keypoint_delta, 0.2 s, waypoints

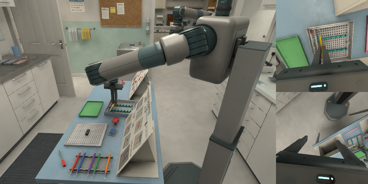R 297 277 1303, 0 100 0, -67 0 -74, 128. L -167 623 1031, 0 100 0, 99 0 -12, 8. Base. Camera 682, 0 46 89, 100 -1 0

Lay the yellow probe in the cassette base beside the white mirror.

R500500499 L500508500492499502508499500 B500500500
